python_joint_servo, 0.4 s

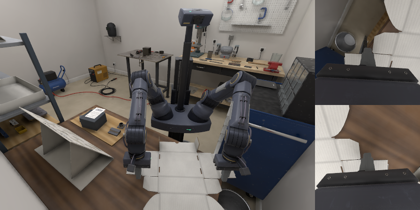R joints -7 47 -9 64 -15 63 2, 629 -223 32, 13 1 -99, 7 -100 0, 0. L joints -7 45 4 72 -28 62 25, 603 160 31, 13 1 -99, 6 -100 0, 0. Torso joints 441. Base. Camera 986 -113 640, -84 -7 -53, -9 100 1
right.servo_j([-0.118, 0.814, -0.154, 1.121, -0.260, 1.095, 0.033])
right.gripper.move(0.000)
left.servo_j([-0.124, 0.785, 0.064, 1.249, -0.482, 1.083, 0.433])
left.gripper.move(0.000)
torso.move(0.441)
base.move(0.000, 0.000, 0.000)

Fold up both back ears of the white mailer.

right.servo_j([-0.100, 0.859, -0.152, 1.099, -0.257, 1.060, 0.026])
left.servo_j([-0.110, 0.828, 0.055, 1.236, -0.490, 1.039, 0.430])
